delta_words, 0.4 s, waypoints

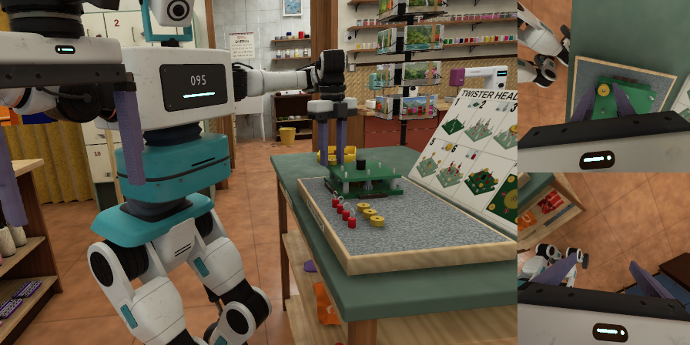R -208 115 361, 0 100 0, -57 0 -82, 128. L 190 234 896, 0 100 1, 91 0 41, 42. Base. Camera 333, -2 28 96, 100 6 0

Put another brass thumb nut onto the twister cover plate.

R right 0 L up 14 near 1 tipaway 0 B500500500
